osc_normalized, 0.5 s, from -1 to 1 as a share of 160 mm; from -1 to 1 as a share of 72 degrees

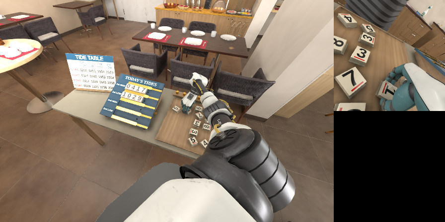R 364 -522 22, 0 0 -100, -11 99 0, 37, tips 15 20 124, 24 72 125, 6 72 126, -10 40 66, -21 39 59. Base. Head -40 50. Camera 64 -55 674, 47 -41 -78, -64 -77 2

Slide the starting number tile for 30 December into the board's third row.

[0.003, -0.003, 0.091, 0.000, 0.000, 0.000, 0.57, 0.003, 0.034, -0.007, -0.005, -0.020, -0.007, 0.000, -0.018, -0.006, 0.000, 0.000, -0.025, 0.004, 0.004, -0.025, 0.000, 0.000, 0.000, 0.000, 0.000]
